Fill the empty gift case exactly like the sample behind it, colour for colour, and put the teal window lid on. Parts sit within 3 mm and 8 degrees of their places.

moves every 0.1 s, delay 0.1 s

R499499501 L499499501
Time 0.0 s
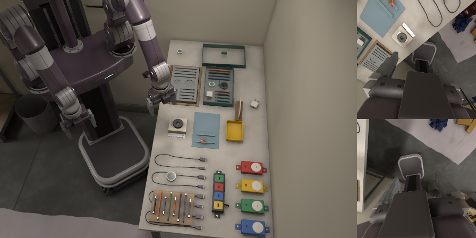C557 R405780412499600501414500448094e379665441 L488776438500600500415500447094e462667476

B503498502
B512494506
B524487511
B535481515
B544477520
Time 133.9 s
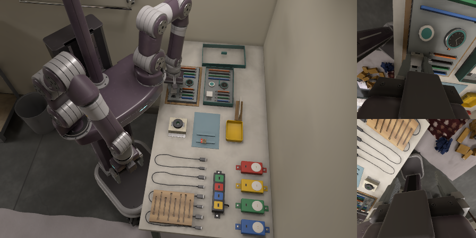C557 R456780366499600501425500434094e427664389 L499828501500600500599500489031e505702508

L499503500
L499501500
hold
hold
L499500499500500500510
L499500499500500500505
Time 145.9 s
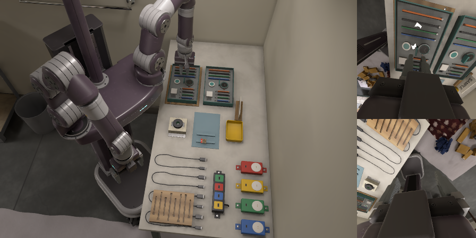C557 R456780366499600501425500434094e426665390 L512809515500600500599500490021e507683509

hold
hold
hold
hold
hold
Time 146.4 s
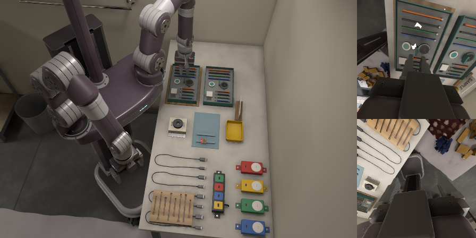C557 R456780366499600501425500434094e426665390 L512809515500600500599500490021e507683509

done
